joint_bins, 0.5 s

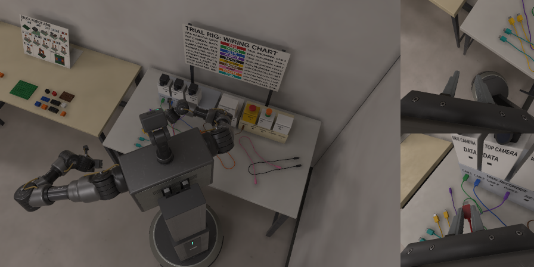R joints 38 24 -53 102 -58 -76 115, 572 -152 181, 63 -4 -77, -5 -100 0, 17. L joints 47 69 -71 131 -60 -36 112, 392 340 209, 34 -16 -93, -42 -91 0, 36. Torso joints 926. Base. Camera -498 68 1874, 44 -18 -88, -39 -92 -1

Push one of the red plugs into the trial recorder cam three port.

132 113 124 65 165 124 141 0 128 128 128 128 128 128 128 84 128 128 128 128
